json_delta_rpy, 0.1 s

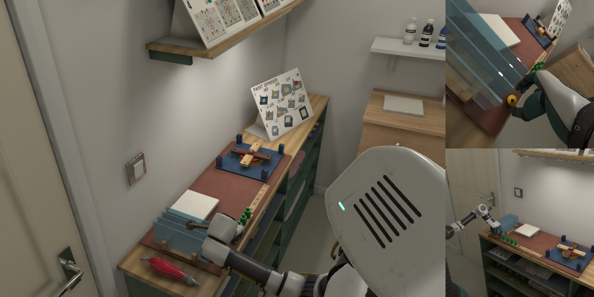R 422 -434 54, 0 0 -100, 25 -97 0, 39, tips 15 20 125, 24 73 125, 6 74 125, -10 40 66, -21 39 59. Base. Camera 59 301 970, 38 -75 -54, -90 -44 -1

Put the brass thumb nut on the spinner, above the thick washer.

{"arm": {"position": {"x": 0.9, "y": -0.1, "z": -5.5}}}
